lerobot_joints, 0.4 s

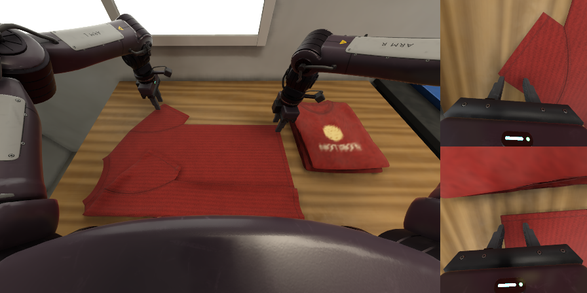R joints 116 40 -123 95 -72 17 52, 521 -233 42, 1 0 -100, -100 0 -1, 40. L joints 108 22 -130 53 -70 32 -149, 647 277 43, 4 0 -100, -100 0 -4, 40. Torso joints 602. Base. Head 0 57. Camera 127 0 498, 53 0 -85, 0 -100 0
{"right_j1.pos": 116.1, "right_j2.pos": 40.2, "right_j3.pos": -122.9, "right_j4.pos": 95.0, "right_j5.pos": -72.4, "right_j6.pos": 17.5, "right_j7.pos": 52.3, "right_grip.pos": 36, "left_j1.pos": 108.0, "left_j2.pos": 22.2, "left_j3.pos": -130.5, "left_j4.pos": 52.9, "left_j5.pos": -70.2, "left_j6.pos": 32.1, "left_j7.pos": -148.9, "left_grip.pos": 36, "t1.pos": 601.6, "forward.pos": 0.0, "left.pos": 0.0, "turn_left.pos": 0.0, "pan.pos": 0.0, "tilt.pos": 57.4}

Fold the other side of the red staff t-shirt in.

{"right_j1.pos": 113.9, "right_j2.pos": 40.2, "right_j3.pos": -123.3, "right_j4.pos": 94.8, "right_j5.pos": -71.0, "right_j6.pos": 16.2, "right_j7.pos": 52.4, "right_grip.pos": 36, "left_j1.pos": 105.7, "left_j2.pos": 21.2, "left_j3.pos": -131.2, "left_j4.pos": 51.1, "left_j5.pos": -69.7, "left_j6.pos": 33.0, "left_j7.pos": -149.2, "left_grip.pos": 36, "t1.pos": 601.6, "forward.pos": 0.1, "left.pos": 0.0, "turn_left.pos": 0.0, "pan.pos": -0.1, "tilt.pos": 57.3}
